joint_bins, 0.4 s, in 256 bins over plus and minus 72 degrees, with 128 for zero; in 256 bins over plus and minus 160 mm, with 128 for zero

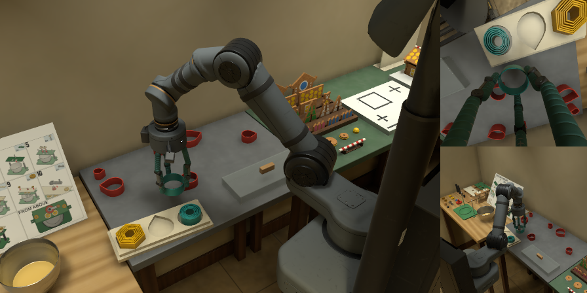R joints 6 -28 33 97 -15 58 -1, 577 133 85, 1 1 -100, -14 99 1, 68. Torso joints 723. Base. Camera -233 677 944, 59 -53 -61, -68 -73 -2

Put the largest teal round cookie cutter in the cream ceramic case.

127 116 112 161 134 108 146 132 128 128 128 128
